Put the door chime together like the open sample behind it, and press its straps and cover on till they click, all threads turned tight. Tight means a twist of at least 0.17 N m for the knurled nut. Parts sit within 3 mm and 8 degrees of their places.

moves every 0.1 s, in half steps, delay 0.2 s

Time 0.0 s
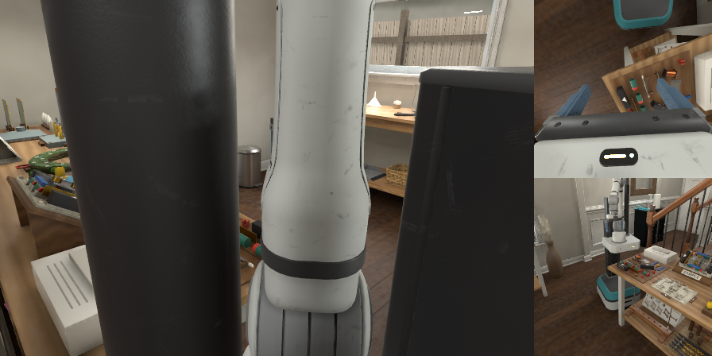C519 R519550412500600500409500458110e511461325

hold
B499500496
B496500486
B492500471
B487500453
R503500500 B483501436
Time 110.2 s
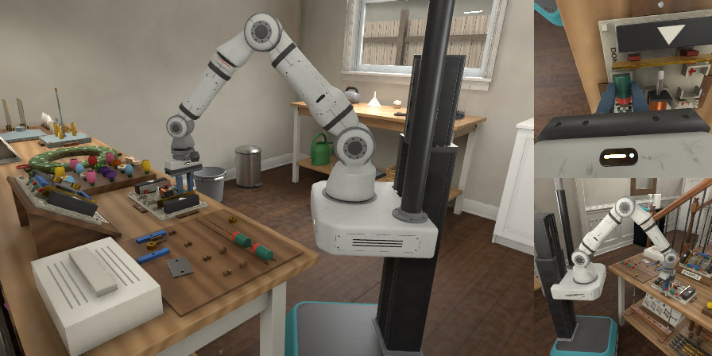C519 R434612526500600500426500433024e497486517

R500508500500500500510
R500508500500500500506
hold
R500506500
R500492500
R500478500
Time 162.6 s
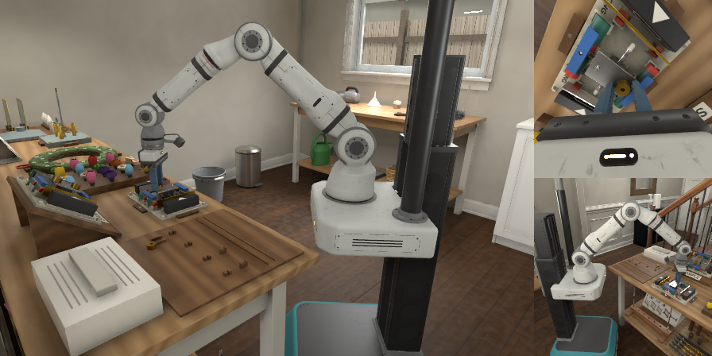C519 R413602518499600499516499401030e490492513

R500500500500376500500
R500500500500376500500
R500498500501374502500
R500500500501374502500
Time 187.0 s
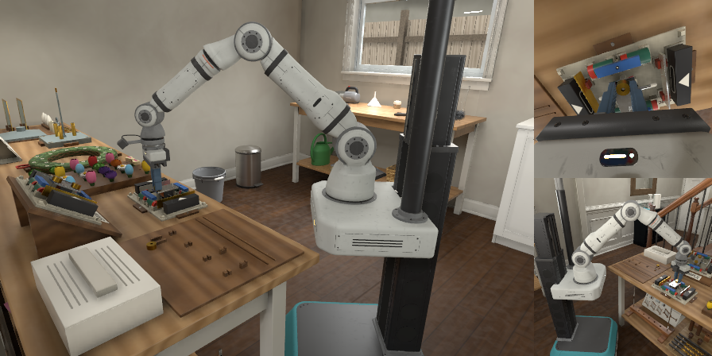C519 R413602518499600499450500587022e490492512

R500500500
R500490500
R500476497
R502470487500484500500
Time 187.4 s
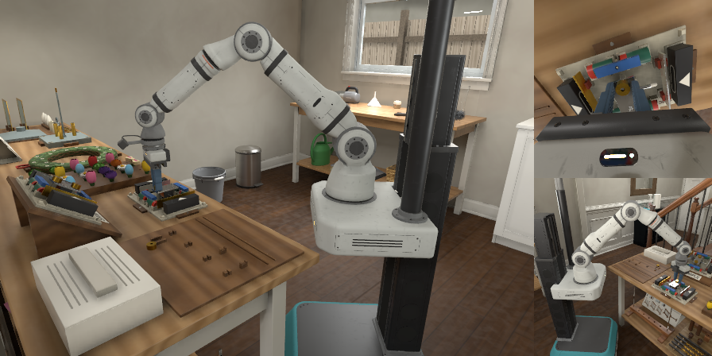C519 R413602518500600499451500587028e490492513

R508476469500458500500
R512486450500432500504
R515492434500412500500
R516498427500402500500
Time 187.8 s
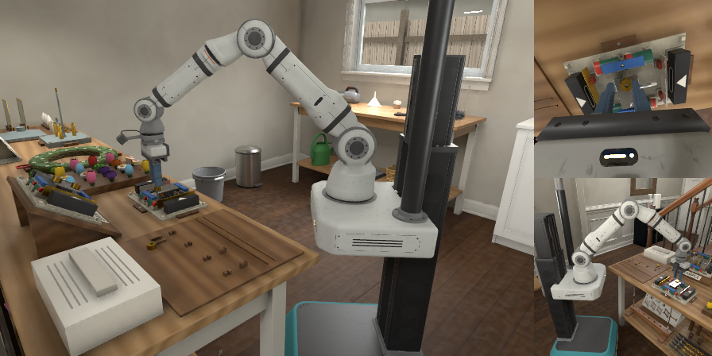C519 R414597514499600499435500576028e493489510

R518500426500398500500
R518500426500398500500
R518500426500398500500
R518500426500400500500
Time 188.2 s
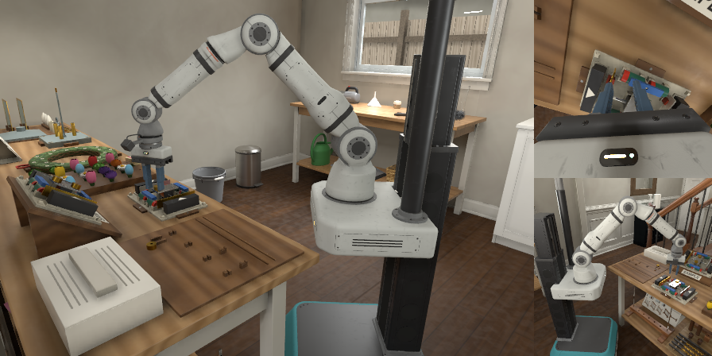C519 R417597499499600500401500516032e495487503

R518500426499400498500
R518498426499398498500
R516498427500398500500
R518498426500398500500
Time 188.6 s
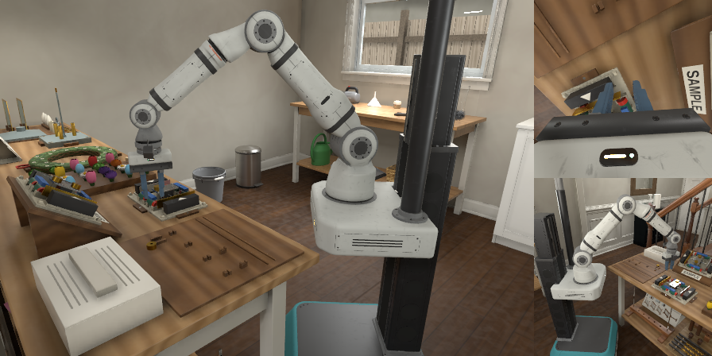C519 R421597484500600499416500446032e497486495

R518500426500400500500
R516500427500400500500
R516500427500398500500
R518500426500398500500
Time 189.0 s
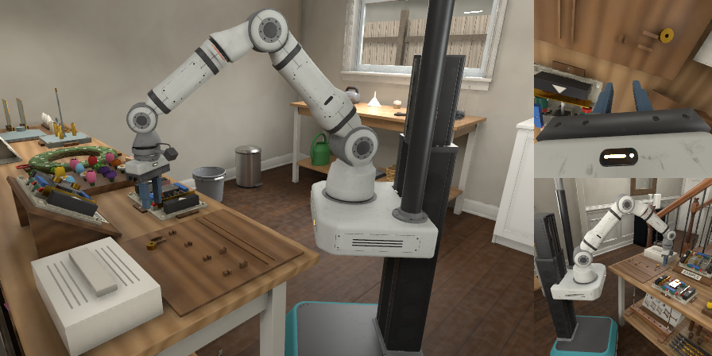C519 R425597466500600500482500402032e499486488

R518504426500398500500
R516516433499406498500
R512534444499422498500
R507546459500444500500
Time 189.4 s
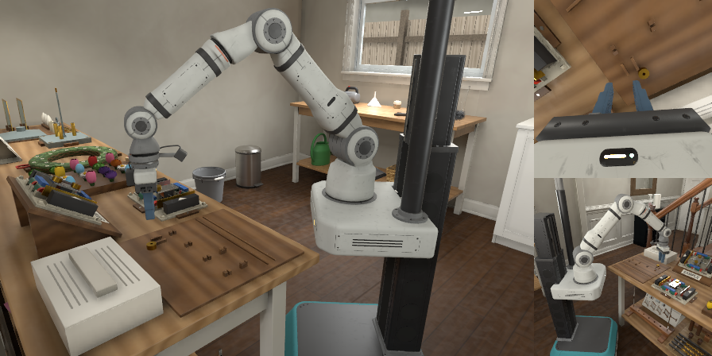C519 R428598451500600500552500414032e500488481

R504546478500470500500
R503532492498488501500
hold
R500502500
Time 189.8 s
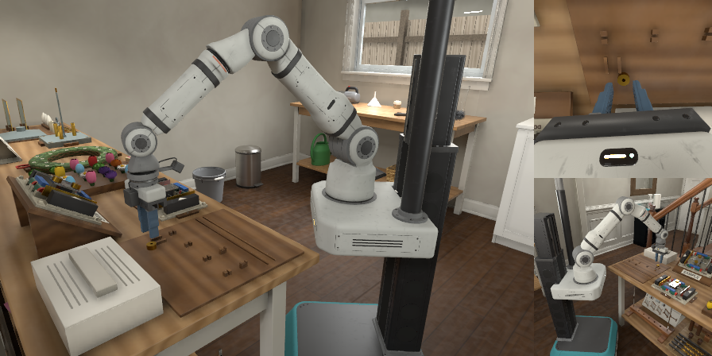C519 R429606446500600500572500431032e497492477

hold
hold
R500510500
R501522502
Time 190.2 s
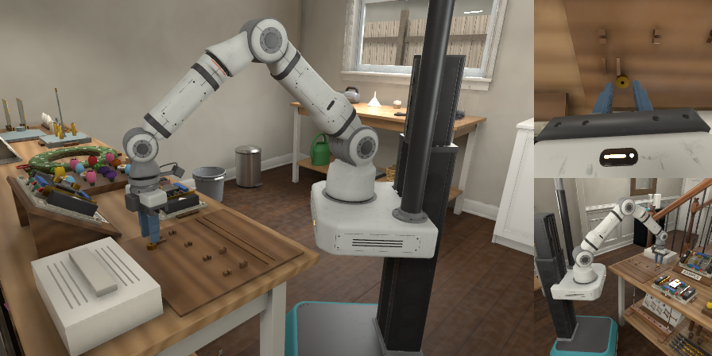C519 R429607446499600499573500431032e497492477

R501528502
R500526500502502499468
R500516500
R500506500500500500500
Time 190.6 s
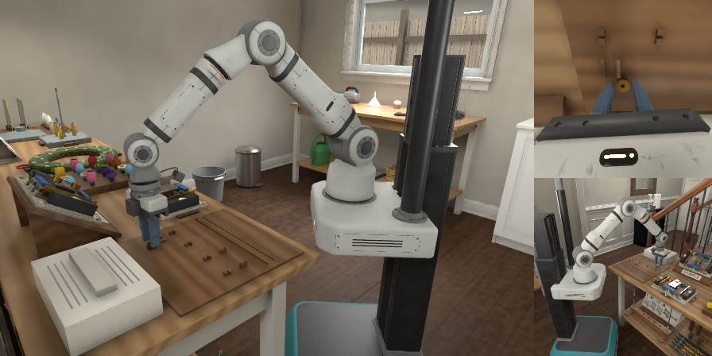C519 R430611446500600499573500431032e495495476

hold
hold
hold
R500496500
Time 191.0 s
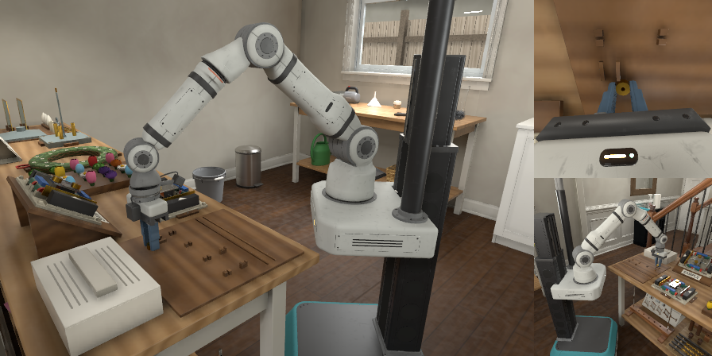C519 R430613446500600499572500431022e495495476

R500484500
R500466503500498500500
R499442511500492500500
R498426528500480500500
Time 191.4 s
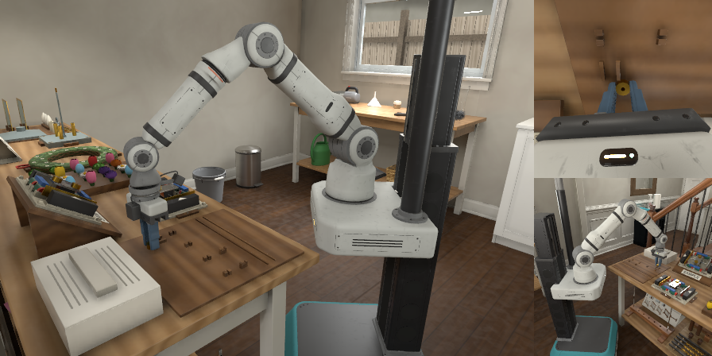C519 R429611446500600500572500431021e496493476

R494436563500456500500
R492458594500434500500
R490482620502420499500
R488492630502410499500
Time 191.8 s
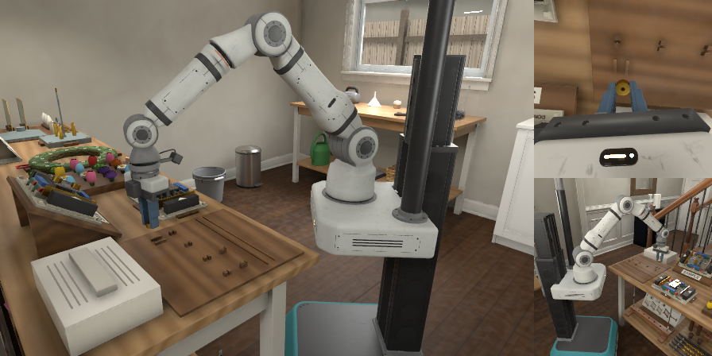C519 R429598455500600499586500449021e500486484

R488498632500406500500
R488500632500406500500
R488500632501406502500
R488500632501406502500
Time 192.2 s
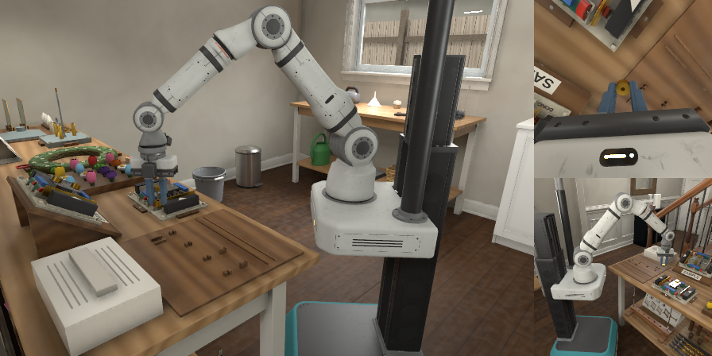C519 R426597481500600499599500510021e500484497

R488500632501406502500
R490500628502408499500
R491500611502420499500
R491502590501436502500
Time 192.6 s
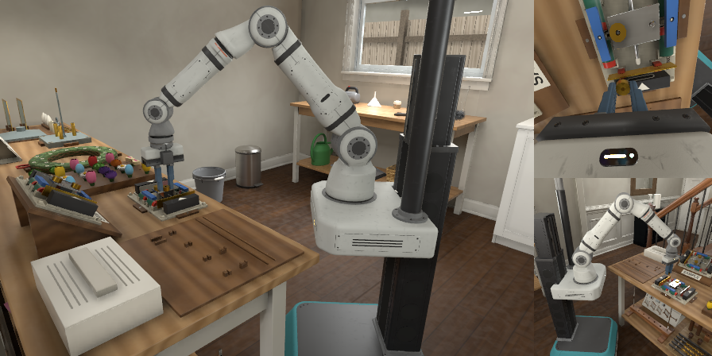C519 R424597509500600499572501570021e499484510

R495506558501456502500
R496510532500474500500
R498508513
hold
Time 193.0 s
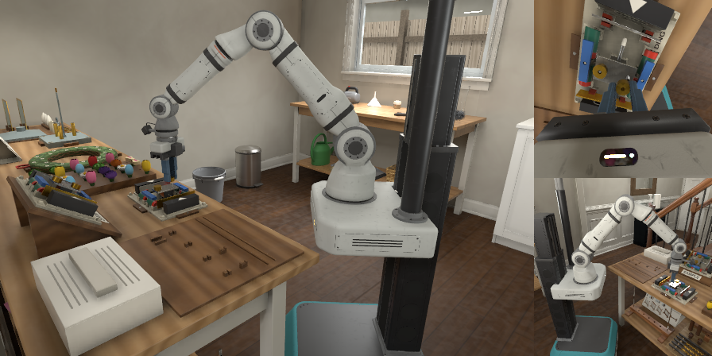C519 R423598525500600499538501593021e497486516

hold
hold
R500502500
R502506499
R502508499
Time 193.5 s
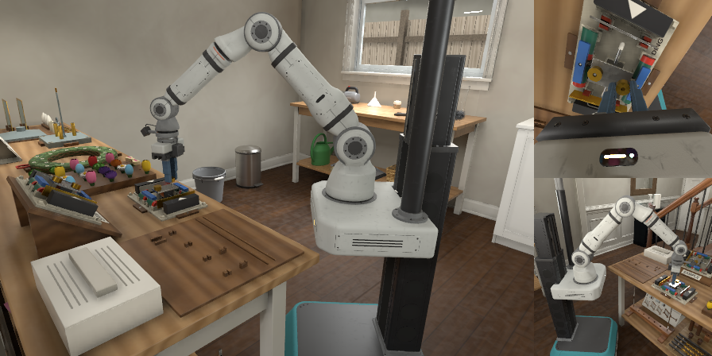C519 R422598526500600499535501593021e497486516

R500508500
R500510500
R500510500
R500510500
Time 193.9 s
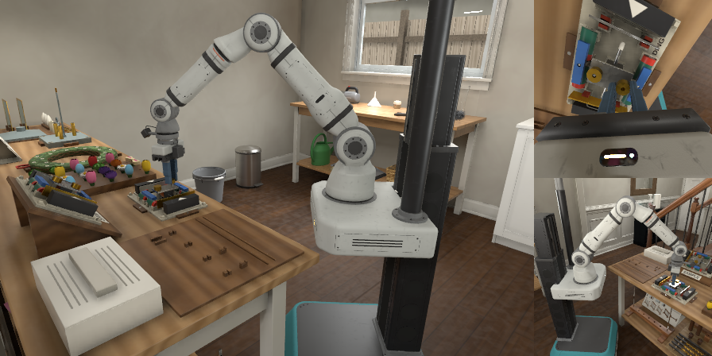C519 R422600526500600499536501593021e496487516

hold
hold
R500500500500550500500
R500500500500600500500
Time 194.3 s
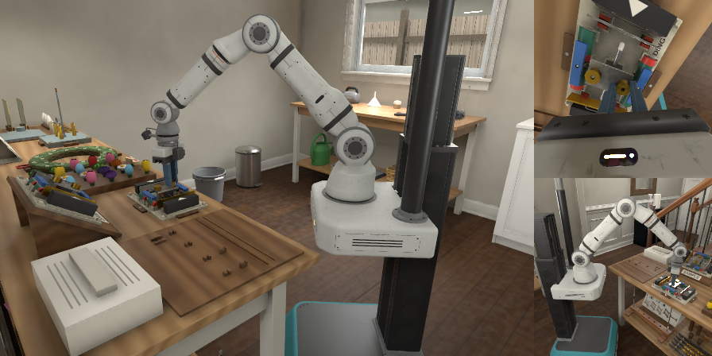C519 R423601526500600499536500593021e496487516

R500500500500622500500
R500500500501624502500
R500500500501624502500
R500500500500624500500
